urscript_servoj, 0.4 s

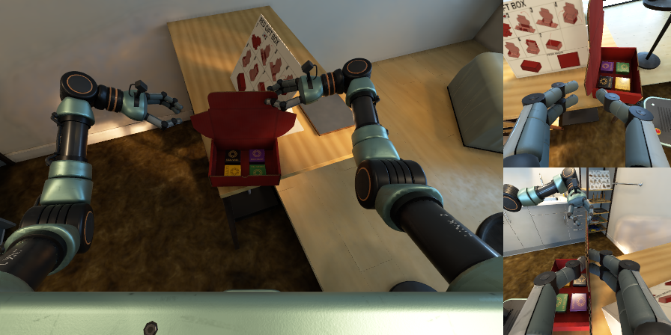R joints 49 4 48 75 -95 3, 648 -50 1077, -1 95 -31, 100 3 4, 0, tips 0 -6 144, 12 7 146, -12 7 146. L joints 33 23 74 73 -90 10, 629 225 1037, 27 -77 -57, -96 -20 -18, 25, tips 0 22 146, 12 -21 147, -12 -21 147. Torso joints 784. Base. Head 0 57. Camera 125 1 1531, 54 0 -84, 0 -100 0
servoj([0.8519, 0.0649, 0.8328, 1.3115, -1.6578, 0.0443]) # right
rq_move(255) # right
set_thumb([0.000, -0.006, 0.144]) # right
set_index([0.012, 0.007, 0.146]) # right
set_middle([-0.012, 0.007, 0.146]) # right
servoj([0.5760, 0.3958, 1.2961, 1.2711, -1.5745, 0.1659]) # left
rq_move(204) # left
set_thumb([0.000, 0.022, 0.146]) # left
set_index([0.012, -0.021, 0.147]) # left
set_middle([-0.012, -0.021, 0.147]) # left
set_torso([0.784])
set_base([0.000, 0.000, 0.0000])
set_head([0.0005, 0.9987])

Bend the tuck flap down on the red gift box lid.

servoj([0.8040, 0.0678, 0.9183, 1.3149, -1.6341, -0.0195]) # right
set_thumb([0.000, 0.025, 0.122]) # right
set_index([0.012, -0.018, 0.132]) # right
set_middle([-0.012, -0.017, 0.132]) # right
rq_move(202) # left
set_base([0.000, 0.000, -0.0001])
set_head([-0.0013, 0.9987])
